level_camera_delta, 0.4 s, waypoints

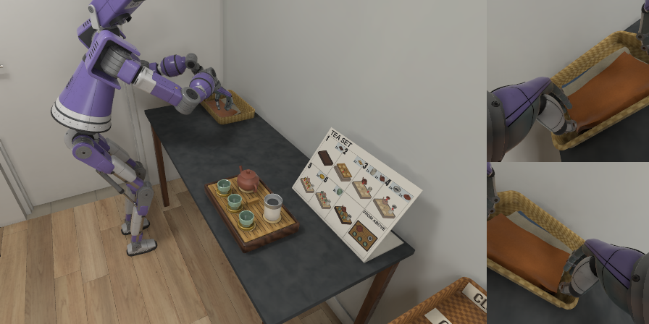R -90 797 1622, -7 100 -4, 88 9 46, 24, tips 15 27 124, 21 67 125, 4 67 125, -13 67 121. L -189 798 1811, -8 100 -4, -88 -9 -46, 24, tips 15 -27 124, 21 -67 125, 4 -66 125, -13 -67 122. Base. Camera 1636, 2 59 81, 100 -3 0

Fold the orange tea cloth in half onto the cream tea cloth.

R493457495504500492500t500500500i500500500m500500500r500499500 L494456500504500492499t500500500i500500500m500500500r500500500 B500500500
